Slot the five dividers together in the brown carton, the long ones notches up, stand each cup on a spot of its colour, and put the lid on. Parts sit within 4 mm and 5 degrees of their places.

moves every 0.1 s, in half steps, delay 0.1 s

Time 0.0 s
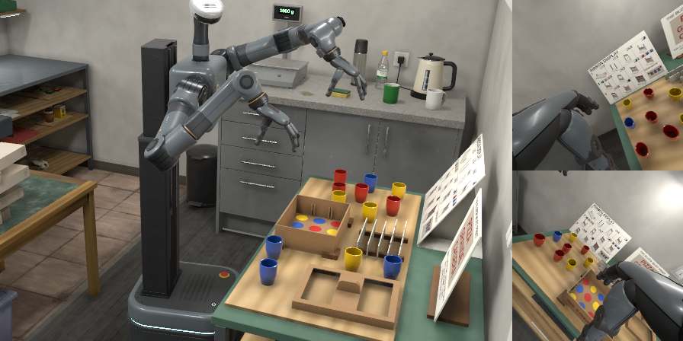C522 R523652690500600500599500486096t517487622i529606624m506607625r482607621e434667691 L585630764500600500401500513096t517513622i529394623m506393625r482393621e535599852

hold
B500500498
B500500493
B500500485
B500500477
R498500498 B500500470
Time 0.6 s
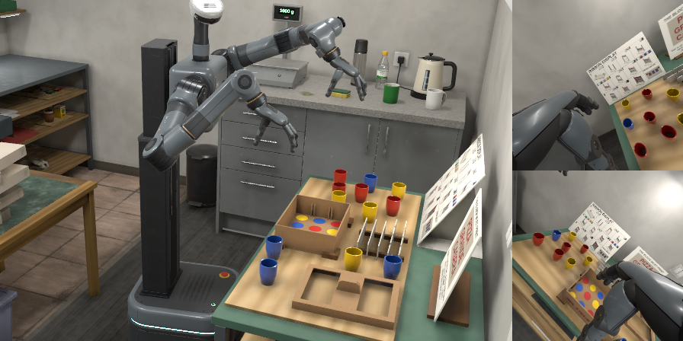C522 R520652688500600500599500483096t517487622i529606623m506607625r482607621e429667692 L583630760500600500401500516096t517513622i529394623m506393625r482393621e536600848

L498500496 B500500463
B500500457
R498500500 B500500451
L498498500 B500500446
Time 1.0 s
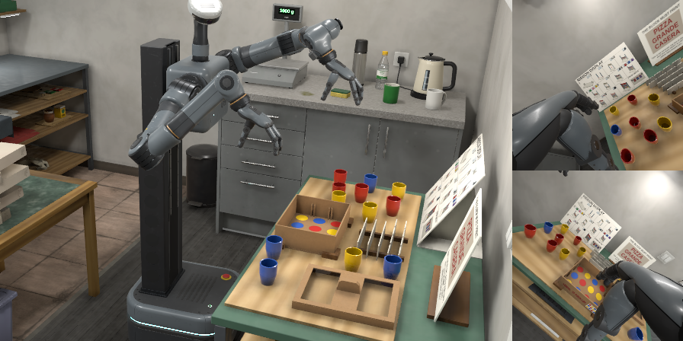C522 R505652679500600500596500472096t517487622i529606624m506607625r482607621e414667694 L576630743500600500404500527096t517513622i529394623m506393625r482393621e540600835

R498500500 B500500440
B500500435
R498500500 L498500498 B500500430
B500500426
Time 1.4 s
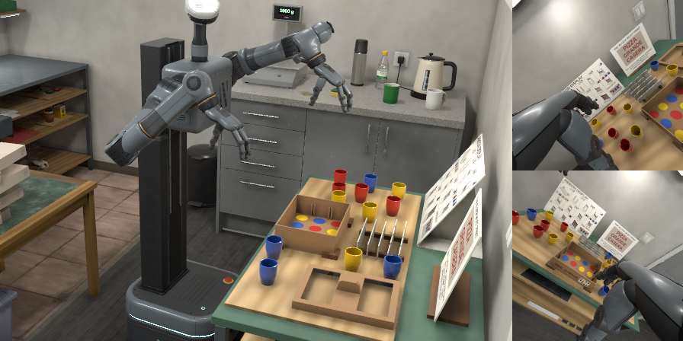C522 R479653670500600500589500455096t517487622i529606623m506607625r482607621e392667701 L561629720500600500410500544096t517513622i529394623m506393625r482393621e542599816

R498498500 B500500423
B500500420
B500500417
B500500416
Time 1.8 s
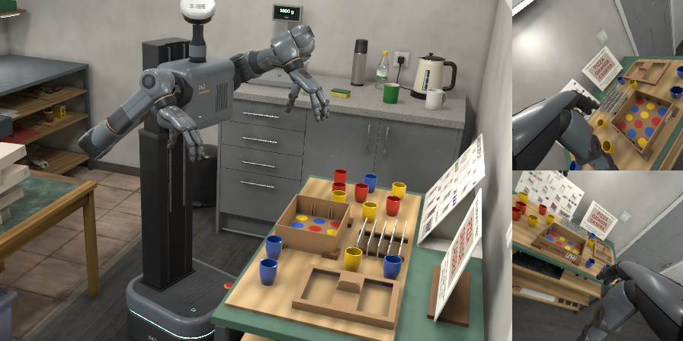C522 R445652664500600500576500435096t517487622i529606623m506607625r482607621e367667716 L536630694500600500423500564096t517513622i529394623m506393625r482393621e540599791

B500500415
B500500414
R500500502 B500500414
B500500415
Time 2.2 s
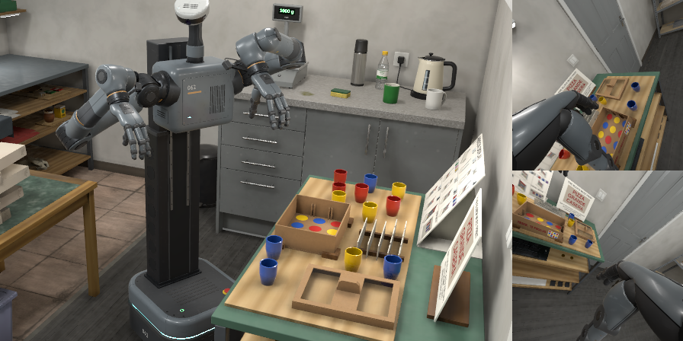C522 R407652668500600500558500418096t517487622i529606623m506607625r482607621e345667737 L503630673500600500442500581096t517513622i529394623m506393625r482393621e531599767

B500500417
B500500419
B500500422
B500500425
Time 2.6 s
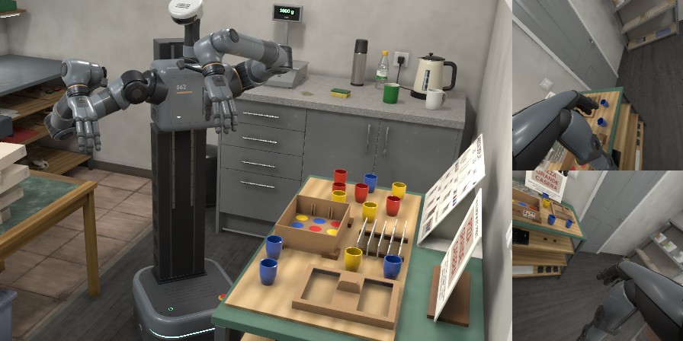C522 R373653680500600500536500407096t517487622i529606623m506607625r482607621e330667762 L467630662500600500463500593096t517513622i529394623m506393625r482393621e518599746

B500500429
B500500433
B500500438
B500500444
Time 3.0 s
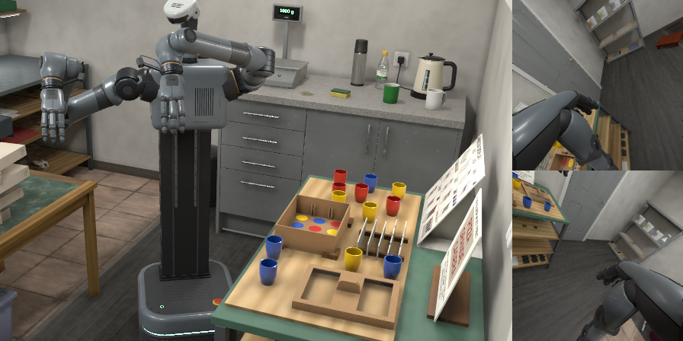C522 R347653697500600500516500401096t517487622i529606623m506607625r482607621e322667786 L435630660500600500484500599096t517513622i529394623m506393625r482393621e503599732

B500500450
L504500500 B500500456
R502500498 B500500463
B500500470
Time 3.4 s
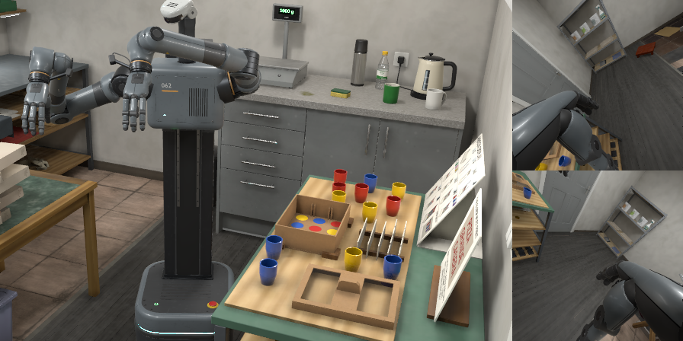C522 R331653712500600500501500400096t517487622i529606624m506607625r482607621e319667802 L413630662500600500498500600096t517513622i529394623m506393625r482393621e491599724

B500500476
R502498500 B500500483
R504498498 L504500500 B500500490
B502500497
